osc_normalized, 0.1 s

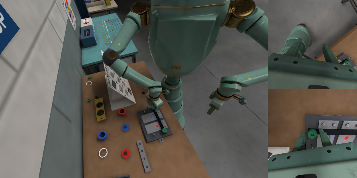R 334 -112 51, 0 0 -100, 71 70 0, 41. L 337 225 142, -1 0 -100, 84 -54 0, 66. Base. Camera 802 -66 806, -61 -23 -76, -24 97 -10

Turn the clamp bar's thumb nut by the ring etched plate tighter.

[0.000, 0.000, 0.000, 0.000, 0.000, 0.000, 0.88, 0.000, 0.000, 0.000, 0.000, 0.000, 0.000, -0.19, 0.000, 0.000, 0.000]
